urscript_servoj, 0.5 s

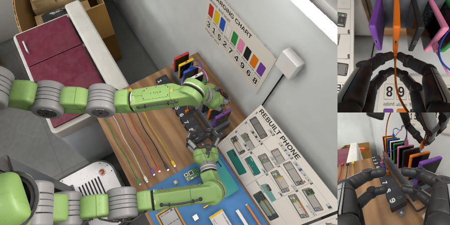R joints 21 10 56 22 110 -106 32, 649 -158 161, 39 89 -24, 92 -40 0, 24, tips 18 -20 131, 18 20 130, -18 20 131, -18 -20 130. L joints -29 59 14 34 7 -86 -36, 781 -100 214, 61 0 -79, 0 100 0, 2, tips 18 12 146, 18 -7 147, -18 -5 149, -18 5 148. Torso joints 732. Base. Camera 366 -433 1172, 19 37 -91, 87 -49 -2
servoj([0.3720, 0.1767, 0.9807, 0.3874, 1.9112, -1.8419, 0.5603]) # right
rq_move(207) # right
set_thumb([0.018, -0.020, 0.131]) # right
set_index([0.018, 0.020, 0.130]) # right
set_middle([-0.018, 0.020, 0.131]) # right
set_ring([-0.018, -0.020, 0.130]) # right
servoj([-0.4995, 1.0255, 0.2401, 0.5856, 0.1225, -1.5006, -0.6244]) # left
rq_move(251) # left
set_thumb([0.018, 0.012, 0.146]) # left
set_index([0.018, -0.007, 0.147]) # left
set_middle([-0.018, -0.005, 0.149]) # left
set_ring([-0.018, 0.005, 0.148]) # left
set_torso([0.732])
set_base([0.000, 0.000, 0.0000])

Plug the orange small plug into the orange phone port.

servoj([0.3725, 0.1788, 0.9789, 0.3862, 1.9116, -1.8423, 0.5595]) # right
set_index([0.018, 0.021, 0.130]) # right
set_middle([-0.018, 0.020, 0.130]) # right
set_ring([-0.018, -0.020, 0.131]) # right
servoj([-0.4999, 0.8567, 0.3181, 0.7383, 0.1001, -1.4504, -0.6701]) # left
rq_move(255) # left
set_thumb([0.018, -0.003, 0.140]) # left
set_index([0.018, 0.016, 0.135]) # left
set_middle([-0.018, 0.023, 0.133]) # left
set_ring([-0.018, -0.022, 0.132]) # left
